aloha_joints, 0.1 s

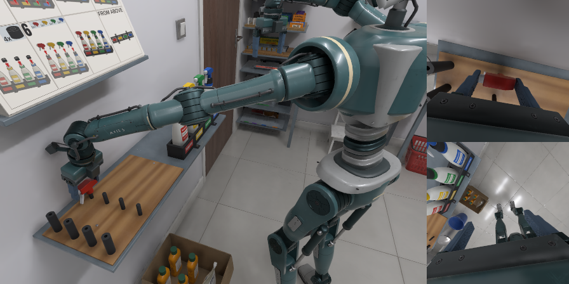R joints 113 2 -88 79 -67 96 -101, 411 69 355, 0 0 -100, 0 -100 0, 110. L joints 60 66 -94 6 127 -62 -26, 330 807 55, 19 16 -97, 64 -77 0, 73. Torso joints 488. Base. Camera -355 739 611, 72 -41 -56, -49 -87 1
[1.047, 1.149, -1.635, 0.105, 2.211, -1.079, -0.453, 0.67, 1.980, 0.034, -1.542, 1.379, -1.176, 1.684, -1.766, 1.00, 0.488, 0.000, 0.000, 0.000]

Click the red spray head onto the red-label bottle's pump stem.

[1.095, 1.276, -1.582, 0.333, 2.062, -1.053, -0.335, 0.57, 1.985, 0.034, -1.539, 1.378, -1.173, 1.689, -1.766, 1.00, 0.485, 0.000, 0.000, 0.000]
